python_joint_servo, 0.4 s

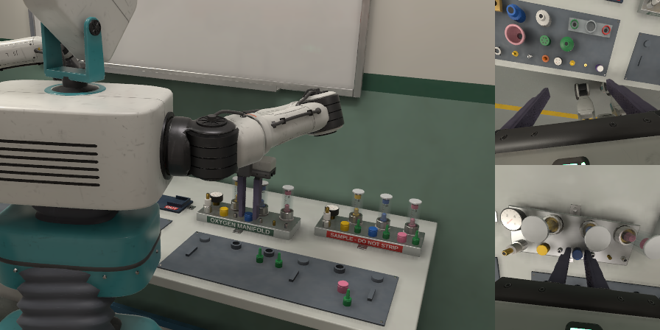R joints 94 42 -111 82 -84 72 -124, 528 -272 807, 0 0 -100, -30 -95 0, 29. L joints 104 40 -83 117 -73 99 -101, 366 141 1008, 0 0 -100, 0 -100 0, 128. Torso joints 323. Base. Camera -821 -373 1435, 94 8 -34, 9 -100 3
right.servo_j([1.641, 0.733, -1.945, 1.431, -1.467, 1.257, -2.161])
right.gripper.move(0.029)
left.servo_j([1.820, 0.706, -1.445, 2.045, -1.267, 1.735, -1.765])
left.gripper.move(0.128)
torso.move(0.323)
base.move(0.000, 0.000, 0.000)

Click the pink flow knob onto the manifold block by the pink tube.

right.servo_j([1.733, 0.842, -1.967, 1.568, -1.457, 1.298, -2.112])
right.gripper.move(0.043)
left.servo_j([1.818, 0.706, -1.446, 2.046, -1.269, 1.733, -1.764])
torso.move(0.324)
